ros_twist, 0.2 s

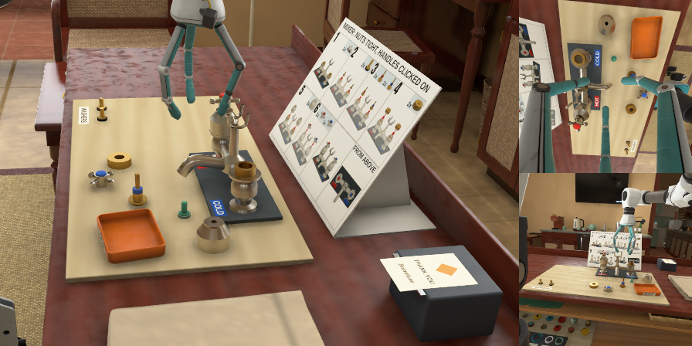R 576 -321 190, 0 0 -100, -85 53 0, 71, tips 0 -42 199, 36 21 199, -36 21 199. Base. Camera 297 -1375 626, 31 83 -45, 94 -33 6

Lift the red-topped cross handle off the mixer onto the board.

twist: {linear: {x: 0.132, y: 0.178, z: 0.073}, angular: {x: 0.00, y: 0.00, z: 0.00}}
gripper: {position: 0.072}
thumb: {thumb_x: 0.000, thumb_y: 0.000, thumb_z: 0.000}
index: {index_x: 0.000, index_y: 0.000, index_z: 0.000}
middle: {middle_x: 0.000, middle_y: 0.000, middle_z: 0.000}
cmd_vel: {linear: {x: 0.000, y: 0.000}, angular: {z: 0.00}}
